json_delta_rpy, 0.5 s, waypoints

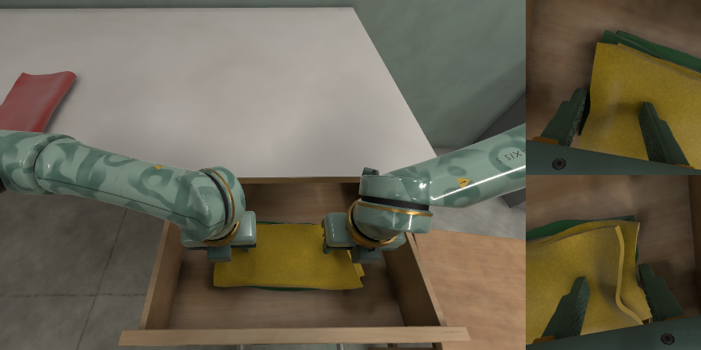R 389 -155 708, 8 0 -100, -1 -100 0, 52. L 393 67 707, 9 0 -100, 4 -100 0, 55. Base. Head 0 54. Camera 234 0 1164, 58 0 -81, 0 -100 0

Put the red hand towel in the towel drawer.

{"right": {"position": {"x": 0.3, "y": -10.2, "z": 1.3}, "rotation": {"roll": -0.1, "pitch": 0.0, "yaw": -0.1}, "grip": 0.52}, "left": {"position": {"x": 0.4, "y": 5.4, "z": 1.5}, "rotation": {"roll": 0.1, "pitch": 0.0, "yaw": 0.0}, "grip": 0.52}, "base": {"forward": 0.2, "left": -0.1, "turn_left": 0.0}, "head": {"pan": 0.0, "tilt": 0.1}}
